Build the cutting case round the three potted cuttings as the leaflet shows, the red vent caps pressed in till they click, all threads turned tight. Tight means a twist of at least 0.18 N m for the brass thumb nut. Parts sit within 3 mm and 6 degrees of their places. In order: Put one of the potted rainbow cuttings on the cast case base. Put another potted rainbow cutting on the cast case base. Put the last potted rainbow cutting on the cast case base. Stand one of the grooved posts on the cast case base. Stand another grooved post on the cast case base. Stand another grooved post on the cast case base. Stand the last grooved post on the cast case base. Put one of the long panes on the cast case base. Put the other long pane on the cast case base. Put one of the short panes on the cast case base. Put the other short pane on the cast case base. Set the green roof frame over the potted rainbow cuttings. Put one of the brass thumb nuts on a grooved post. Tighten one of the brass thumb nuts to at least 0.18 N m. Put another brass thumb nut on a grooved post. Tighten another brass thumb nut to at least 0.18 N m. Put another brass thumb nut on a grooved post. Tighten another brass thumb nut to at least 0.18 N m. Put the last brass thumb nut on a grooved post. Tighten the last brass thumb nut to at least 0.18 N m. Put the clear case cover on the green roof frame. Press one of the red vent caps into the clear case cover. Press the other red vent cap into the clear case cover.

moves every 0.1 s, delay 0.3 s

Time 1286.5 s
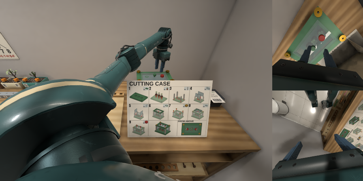C539 R577544250500600500440500580110e603502180 L537582410501600500548500412042e490543352 E553538

B479516490
B491507496
hold
hold
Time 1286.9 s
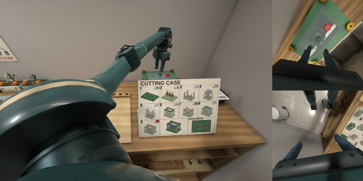C539 R578544250500600500440500580110e603502180 L537582410501600500548500412042e491543352 E553538

hold
hold
hold
hold
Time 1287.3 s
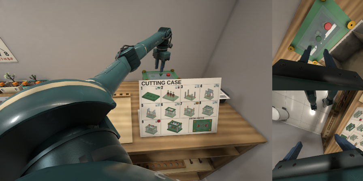C539 R577544250500600500440500580110e602502180 L537582410501600500548500412042e490543352 E553538

hold
L490501498
L477503495
L461505491
